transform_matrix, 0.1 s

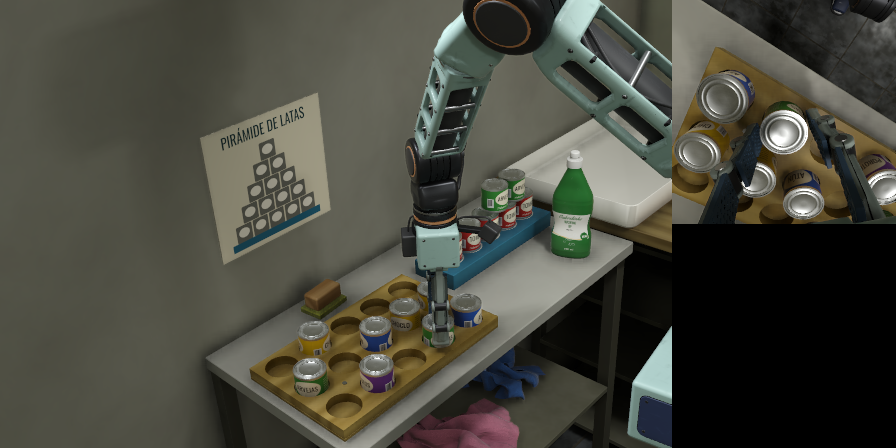R 459 -3 56, 1 0 -100, -62 78 -1, 55. Camera -126 871 795, 59 -66 -47, -78 -62 -9
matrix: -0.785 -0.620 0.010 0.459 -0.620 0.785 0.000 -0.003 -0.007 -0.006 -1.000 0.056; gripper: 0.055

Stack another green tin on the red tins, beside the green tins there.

matrix: -0.784 -0.620 0.007 0.459 -0.620 0.784 0.000 -0.003 -0.005 -0.004 -1.000 0.055; gripper: 0.041
